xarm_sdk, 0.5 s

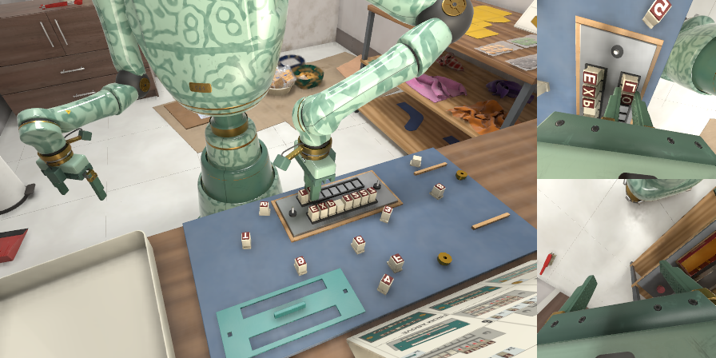R 365 -303 2, 0 0 -100, 0 100 0, 110. L 304 308 49, 0 0 -100, -84 -54 0, 19. Base. Camera 829 348 585, -70 -19 -69, -22 97 -5
right.set_servo_cartesian([365.3, -302.9, 2.2, 180.0, 0.0, -180.0])
right.set_gripper_position(850)
left.set_servo_cartesian([304.2, 308.3, 49.0, 179.9, 0.1, -57.1])
left.set_gripper_position(146)
base.move(0.0, 0.0, 0.0)

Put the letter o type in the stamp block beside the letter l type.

left.set_servo_cartesian([304.6, 307.5, 47.7, 179.9, 0.2, -57.6])
left.set_gripper_position(262)
